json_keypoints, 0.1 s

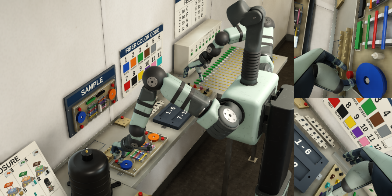R 429 -290 178, 0 1 -100, 100 0 0, 81, tips 13 -10 103, 18 89 104, 3 90 105, -11 90 102. L 506 300 30, 22 29 -93, -86 50 -5, 15, tips 13 -19 104, 13 -57 105, 6 -37 57, -8 -34 53. Base. Camera -364 1410 1194, 46 -72 -52, -85 -52 -2
{"right": {"points": [428.6, -290.9, 297.8, 378.2, -290.3, 177.8, 478.8, -290.2, 177.7], "thumb": [12.5, -10.3, 103.3], "index": [17.8, 89.0, 104.3], "middle": [3.3, 89.6, 105.3], "ring": [-10.6, 89.9, 102.2]}, "left": {"points": [478.9, 265.1, 141.8, 490.4, 308.5, 29.1, 520.9, 290.7, 30.9], "thumb": [12.7, -19.4, 104.5], "index": [12.6, -57.3, 105.4], "middle": [5.8, -37.4, 57.2], "ring": [-8.5, -34.0, 52.6]}, "base": [0.0, 0.0, 0.000]}

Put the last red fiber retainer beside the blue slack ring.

{"right": {"points": [428.4, -290.9, 297.8, 378.1, -290.3, 177.8, 478.7, -290.2, 177.8]}, "left": {"points": [479.2, 265.1, 148.2, 491.2, 308.1, 35.6, 520.6, 291.0, 37.3], "thumb": [12.7, -21.4, 104.5], "index": [12.9, -57.0, 105.4], "middle": [5.8, -37.3, 58.8], "ring": [-8.5, -34.0, 55.6]}}
